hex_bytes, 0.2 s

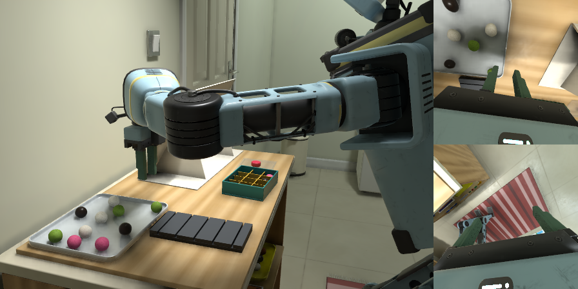R 471 208 1482, 1 100 0, 63 -1 78, 110. L -163 325 903, 1 100 0, 40 0 92, 32. Base. Camera 423, 1 27 96, 100 -2 0

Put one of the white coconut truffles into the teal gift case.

8008008008008008000009AE6B8803800800800B4F800800800
